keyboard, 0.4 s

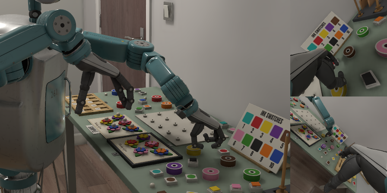R -98 301 993, 0 100 0, 91 0 41, 96, tips 15 -12 123, 21 106 124, 4 106 125. L 197 536 1301, 0 100 0, -99 0 -16, 13, tips 17 -27 107, 18 -67 108, 6 -43 75. Base. Camera 564, 0 27 96, 100 0 0

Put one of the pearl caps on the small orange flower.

L> d16 r13 w39 q8 x1
